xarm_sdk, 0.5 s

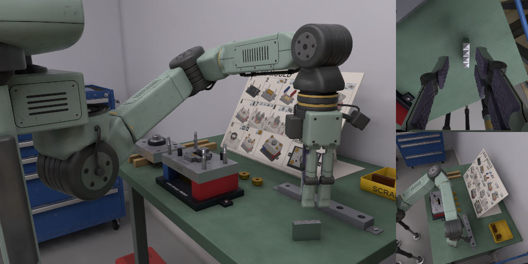R 541 -279 940, -1 1 -100, -57 -82 -1, 36. Base. Camera 76 -605 1188, 56 79 -24, 81 -58 -4
arm.set_servo_cartesian([541.1, -279.1, 939.6, -179.6, 0.9, -34.8])
arm.set_gripper_position(255)
base.move(0.0, 0.0, 0.0)

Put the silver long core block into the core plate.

arm.set_servo_cartesian([541.7, -287.1, 931.8, -179.6, 0.1, -33.3])
base.move(0.0, 0.2, 0.0)
